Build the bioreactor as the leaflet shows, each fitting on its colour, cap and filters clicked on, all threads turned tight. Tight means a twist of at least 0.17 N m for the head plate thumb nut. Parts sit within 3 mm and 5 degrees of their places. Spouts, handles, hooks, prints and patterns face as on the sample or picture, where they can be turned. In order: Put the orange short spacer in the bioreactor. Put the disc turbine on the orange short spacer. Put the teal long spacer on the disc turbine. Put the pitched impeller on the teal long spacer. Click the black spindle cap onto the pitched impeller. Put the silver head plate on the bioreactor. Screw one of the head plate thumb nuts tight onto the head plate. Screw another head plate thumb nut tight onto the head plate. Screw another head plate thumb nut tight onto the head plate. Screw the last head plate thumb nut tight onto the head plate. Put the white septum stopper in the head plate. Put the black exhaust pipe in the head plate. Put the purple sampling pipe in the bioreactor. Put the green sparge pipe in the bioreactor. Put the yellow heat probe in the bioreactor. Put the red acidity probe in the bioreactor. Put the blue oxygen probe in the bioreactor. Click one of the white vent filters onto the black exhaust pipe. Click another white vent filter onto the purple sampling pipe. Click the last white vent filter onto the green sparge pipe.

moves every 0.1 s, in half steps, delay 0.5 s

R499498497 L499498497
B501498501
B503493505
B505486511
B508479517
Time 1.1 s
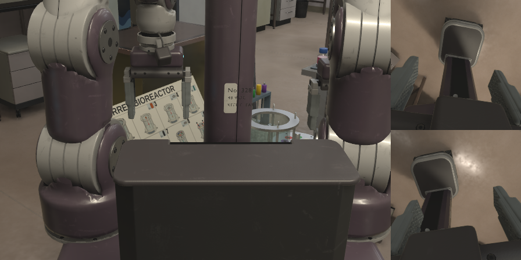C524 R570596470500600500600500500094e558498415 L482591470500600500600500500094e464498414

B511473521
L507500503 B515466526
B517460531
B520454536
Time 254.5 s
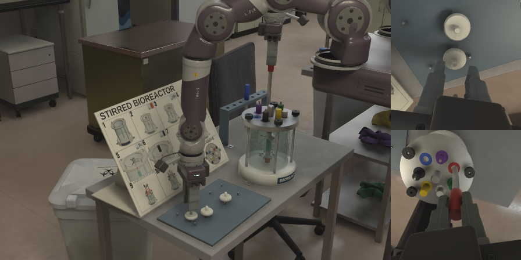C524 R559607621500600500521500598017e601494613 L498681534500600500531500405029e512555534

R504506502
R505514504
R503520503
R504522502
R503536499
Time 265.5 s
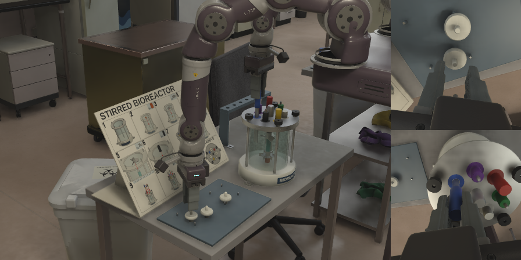C524 R548631608500600500562500579017e585512606 L498681535500600500531500405029e512556534

R511526501
hold
hold
R506514501
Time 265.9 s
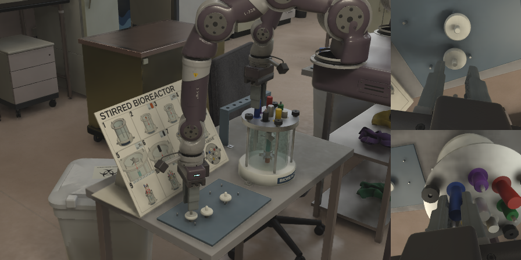C524 R548638608499600500562500579017e582518606 L498681534500600500531500405029e512555534

R504502500499500497510
R503500499501500498506
R500496500
hold
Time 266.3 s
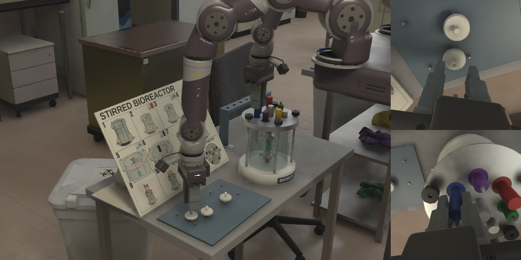C524 R548638608499600500562501579017e581518606 L498681534500600500531500405029e512556534

hold
hold
hold
hold
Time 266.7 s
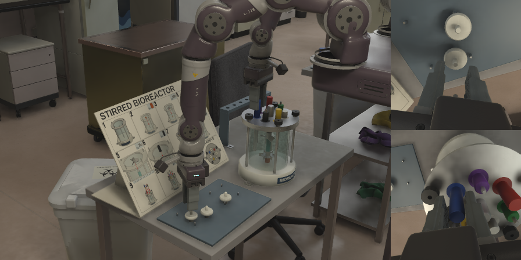C524 R548638608500600500561500579023e581519606 L498681535500600500531500405029e512556534

hold
hold
R504484500 L504506502
R504468502 L505514504
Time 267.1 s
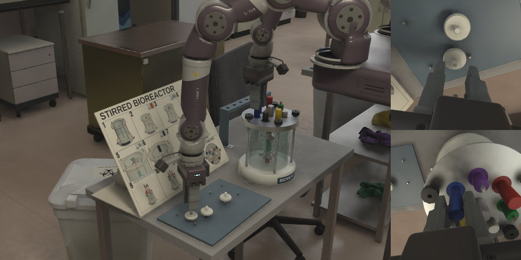C524 R548638608500600500562500579023e581518606 L498681534500600500531500405029e512555534

R506450505 L505524504
R515438511498500499507 L504530502
R532440532 L503524499
R555452553500502500500 L504514500500500500471
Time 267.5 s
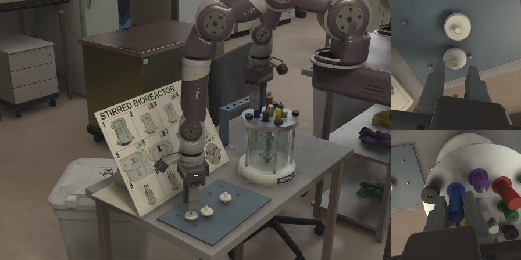C524 R548638608500600500562500579023e581518606 L498681535500600500531500405029e512555534

R569470571 L504506502
R577482577
R578492579501502498500
R578496579
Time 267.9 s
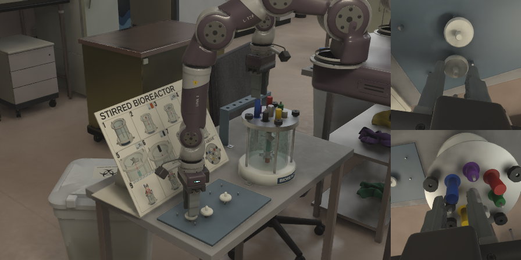C524 R550627610500600500561500579030e586511606 L498687535500600500531500405029e512560535

R578498579501502498500
R576500579501504498500
R578500579
R578500579
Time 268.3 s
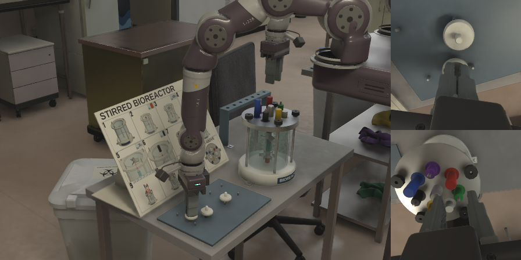C524 R563621624499600500562501578030e595502615 L498688535500600500531500405006e512563535

R578500579503502499500
R576500579
R573500577501502498500
R569500571501502498500
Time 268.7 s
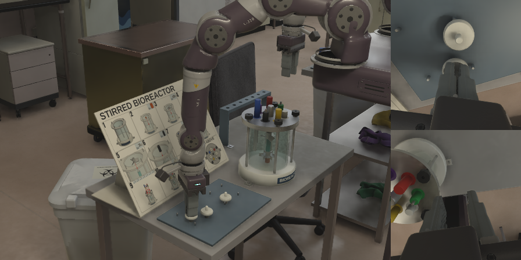C524 R579621640500600499564501577030e603499626 L498688535500600500531500405006e512563534

R557500559
R542500543
R526500525
R515500511
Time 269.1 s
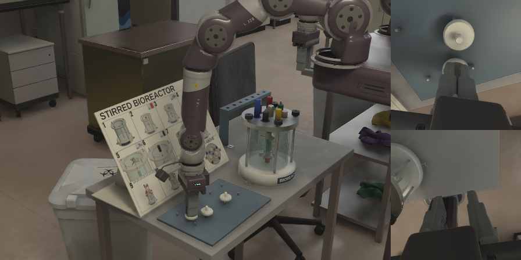C524 R594621657499600499565501576030e612498636 L498688535500600500531500405006e512563534

hold
R504500502
hold
hold
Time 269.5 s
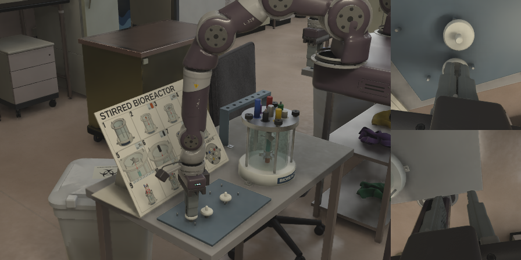C524 R605621668499600499566501575030e620499644 L498688535500600500531500405006e512563534

hold
L503484499
L503466499
L502436501
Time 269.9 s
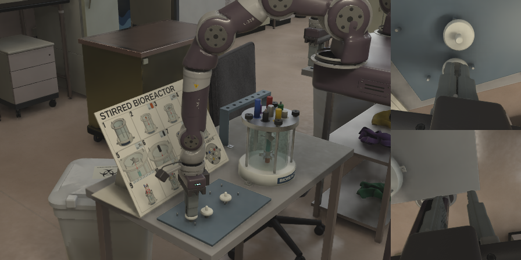C524 R606621669500600500566500575030e620499645 L498688535500600500531500405006e512563534

L505410504
L511394509
L519390517501498498500
L524390524501488498500
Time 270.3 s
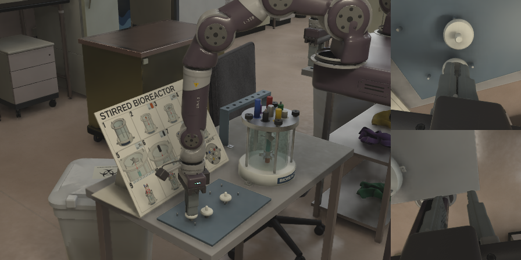C524 R606621669500600500566500576030e620499645 L498686535500600500531500405006e512562534

L530394531501478498500
L538400542501470498500
L546406549501464498500
L552416559501460498500
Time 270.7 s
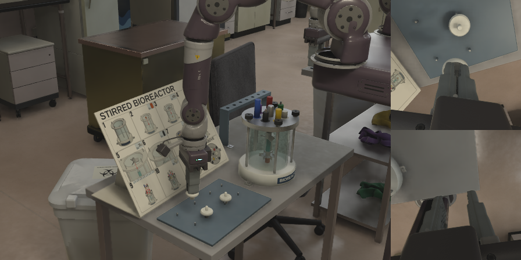C524 R606621669500600500566500576030e620499645 L499668536499600500532500405006e513545535

L558424566501456498500
L564436571501454498500
L569444575501454498500
L572454579501452498500e567460555
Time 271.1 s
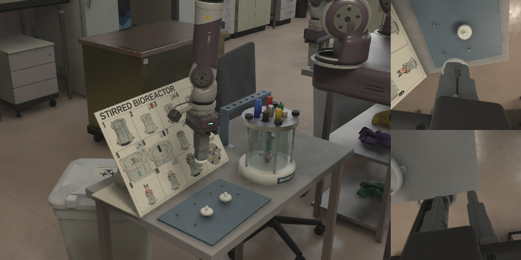C524 R606621669500600500566500575030e620499645 L506647544499600500547501412006e519524540

L575462582502452496500
L576470583502454496500
L577474586501454498500
Re493496510 L577482586501456498500e540490533
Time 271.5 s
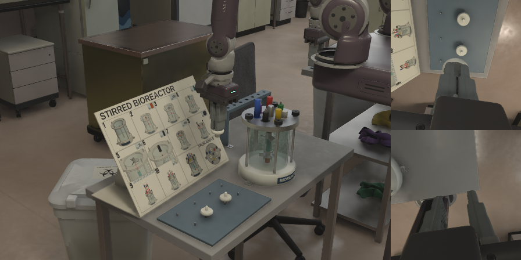C524 R606621669500600500566500575030e620499645 L518632557499600500572501431006e530508550

L577488586501460498500e564496549
L576492583501466498500e560502547
L570496578503474499500e555506543
L558502561503482497500e538510537
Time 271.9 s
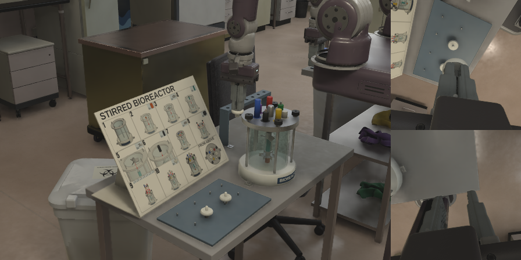C524 R606621669500600500566500575030e621499644 L532625574499600500591501458006e544500562

L542510543502490496500e525514531
L524512524501494498500e512512523
L509508509
hold
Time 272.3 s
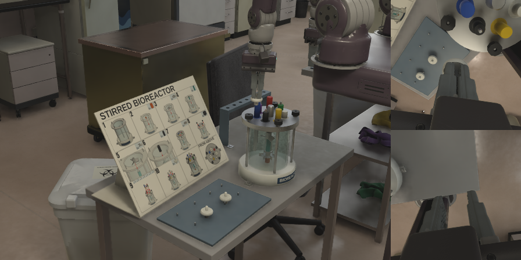C524 R606621669500600500566500575030e620499645 L547623591499600499599501484006e558499573

L501502498
hold
hold
hold
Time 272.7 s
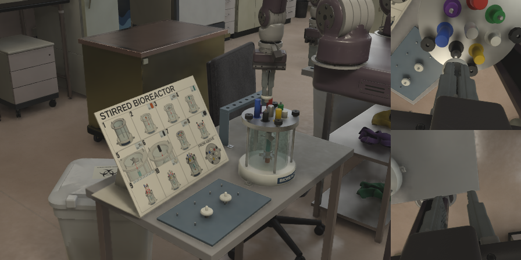C524 R606621669500600500566500575030e620499645 L555625599500600499600500491006e564501579

hold
L500498496
L498498495
hold
hold
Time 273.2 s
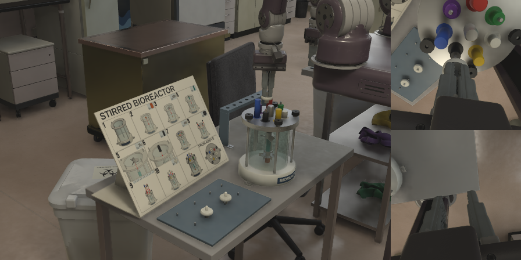C524 R606621669500600500566500575030e620499645 L555625599500600500600500491006e564502580

hold
L502508496
L502516495
L501520494
L500520496
L502518496
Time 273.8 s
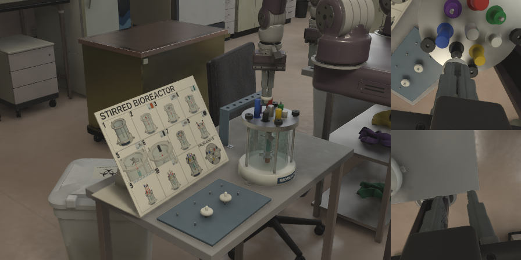C524 R606621669500600500566500575030e620499645 L554625599500600500600500491006e563501579

L502514496
hold
hold
L500500496
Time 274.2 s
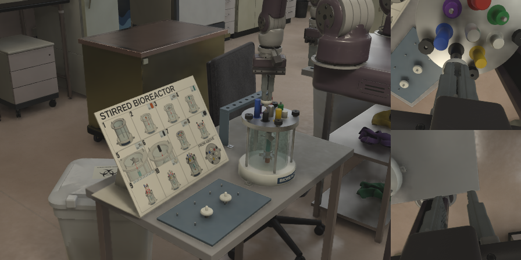C524 R606621669500600500566500575030e620499645 L554629599500600500600500491006e563504581

hold
hold
L502506496
L502512496
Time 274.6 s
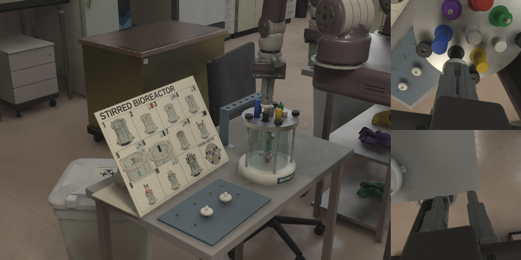C524 R606621669500600500566500575030e620499645 L555631599500600500600500491006e562506583

L501518494
L501522492
L502526490
L503530488
hold
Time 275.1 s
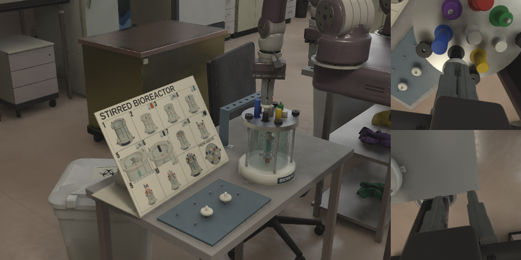C524 R606621669500600500566500575030e620499645 L555632599500600500600500491006e562507583

hold
hold
hold
L501516492
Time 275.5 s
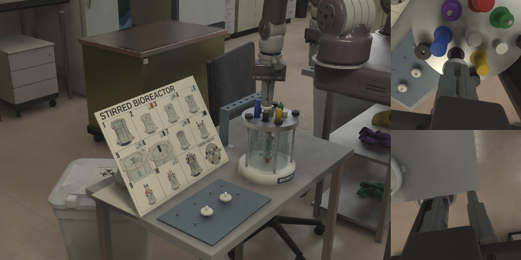C524 R606621669500600500566500575030e620499646 L555633599499600501600501491006e561508584

L501502494498500499510
L500500496498500499508
hold
hold
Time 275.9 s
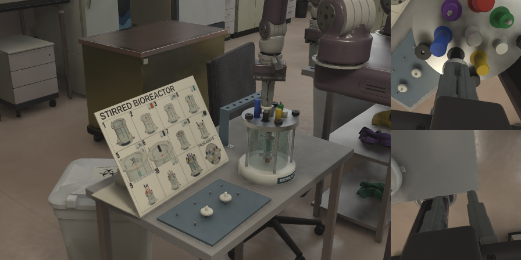C524 R606621669500600500566500575030e620499646 L555633599499600501600501491006e561508583

hold
hold
L499486497
L498472495
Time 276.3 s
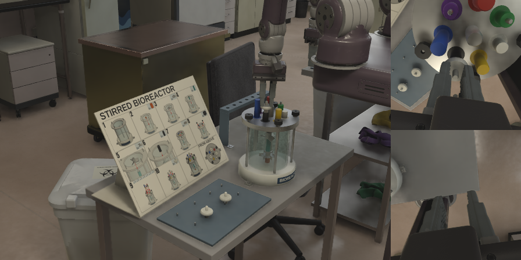C524 R606621669500600500566500575030e620499645 L555633599500600500600500491015e562507583

L491464485
L481466469500500500515
L460478447
L443492428
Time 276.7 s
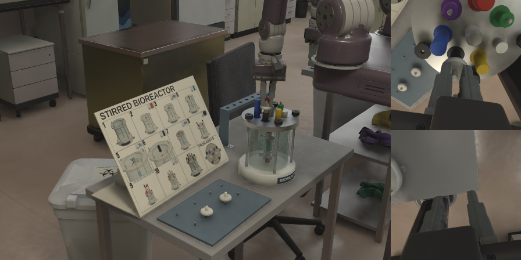C524 R606621669500600500566500575030e620499645 L555633598500600500600500491014e562507583

L435504416
R499498497 L432510412
L433514410
L435520411
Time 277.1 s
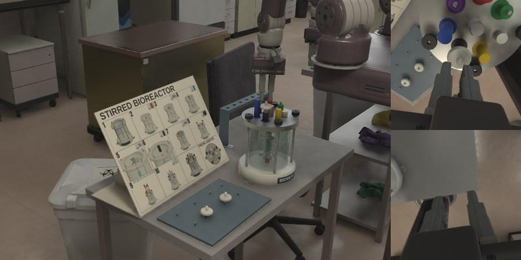C524 R606621669500600500566500575030e620499645 L553626596500600500600500491020e561502578

Re499500502 L436528414e441528442
Re498500504 L437536416e444538439
L441546418
L443554422
